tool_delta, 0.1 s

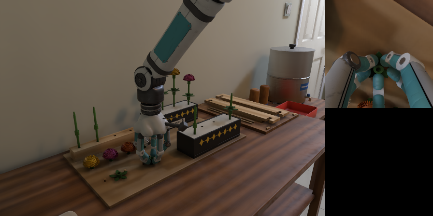R -37 412 685, 0 100 0, -97 0 -25, 22, tips 0 -15 147, 15 -4 148, 13 17 147, -13 16 147, -21 -6 147. Base. Camera 441, -1 34 94, 100 2 0

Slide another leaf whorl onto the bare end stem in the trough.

R499499476500500501483t500516492i482505488m489485490r512484489l517505490 B500500500
